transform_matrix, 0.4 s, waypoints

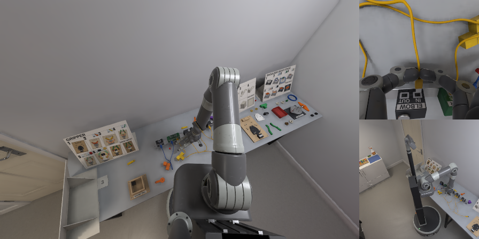R 449 79 49, 0 13 -99, -44 89 11, 0, tips 0 -12 157, 30 126 155, 0 10 159, -30 126 155. Base. Camera 11 159 1043, 56 2 -83, 4 -100 0
matrix: -0.896 -0.443 0.005 0.449 -0.439 0.889 0.130 0.079 -0.062 0.115 -0.991 0.049; gripper: 0.000; thumb: 0.000 -0.012 0.157; index: 0.030 0.126 0.155; middle: 0.000 0.010 0.159; ring: -0.030 0.126 0.155
base: 0.000 0.000 0.000

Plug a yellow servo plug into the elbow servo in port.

matrix: -0.897 -0.442 0.006 0.455 -0.437 0.889 0.139 0.085 -0.067 0.122 -0.990 0.039; thumb: 0.000 -0.007 0.154; index: 0.030 0.126 0.156; middle: 0.000 0.001 0.154; ring: -0.030 0.127 0.155
